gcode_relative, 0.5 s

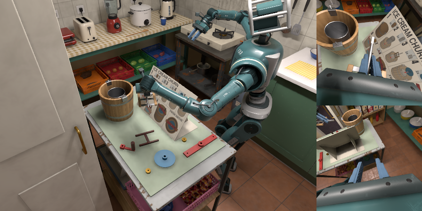R 474 -152 1194, 47 55 -69, 77 -64 1, 38. L 545 415 1091, 38 -58 -72, -84 -55 0, 9. Base. Camera 49 1302 1835, 33 -69 -64, -91 -42 0

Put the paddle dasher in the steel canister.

T1 G91 G1 X-7.6 Y44.1 Z18.2 A-1.3 B0.8 C19.8 S37.7
T2 G91 G1 X3.8 Y-107.8 Z46.7 A0.2 B0.0 C-6.4 S0.0
